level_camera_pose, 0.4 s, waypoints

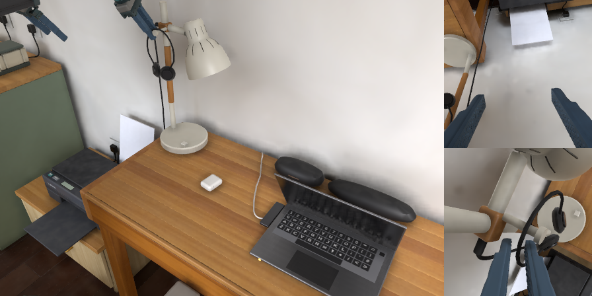R -212 378 1113, 40 85 34, -23 45 -86, 16. L -502 370 1089, 36 82 45, -78 0 63, 80. Camera 773, 0 59 81, 100 1 0
R447594528540585534477545414016 L375592522536582545422500563080

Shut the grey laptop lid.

R447595528540585534477545414022
